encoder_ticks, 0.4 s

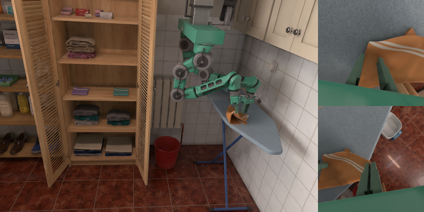R joints 22 -54 40 136 45 -131 -125, 254 -348 991, 26 -15 -95, -50 -87 0, 2. L joints -44 14 47 38 50 -126 -150, 396 -174 903, -8 -5 -100, -86 -51 9, 33. Torso joints 418. Base. Camera -448 -1680 1705, 11 89 -44, 99 -9 6
2293,1429,2500,3591,2557,562,624,2,1550,2205,2587,2486,2616,612,340,33,418,0,0,2048

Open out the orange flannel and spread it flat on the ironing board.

2293,1429,2500,3591,2556,562,625,0,1547,2200,2580,2490,2613,624,327,33,418,0,0,2048
